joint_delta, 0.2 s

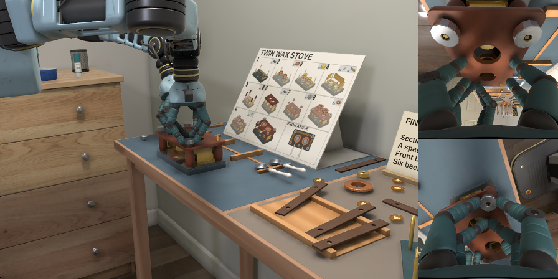R joints 99 58 -111 118 -92 76 84, 409 -216 906, 0 0 -100, -91 42 0, 18, tips 18 -17 131, 19 18 131, -19 5 127, -19 -6 127. L joints 87 9 -100 84 -83 52 70, 445 -132 911, -1 -47 -88, 100 -2 0, 60, tips 19 38 131, 19 -38 131, -19 -38 131, -19 38 131. Torso joints 698. Base. Camera -62 -1103 1179, 49 83 -27, 85 -52 -3

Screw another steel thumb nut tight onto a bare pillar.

R496497502474505497839485t500514494i500476489m500489494r500511494 L486497492492491485499509t502504501i500496501m500500500r500501500 B500500500
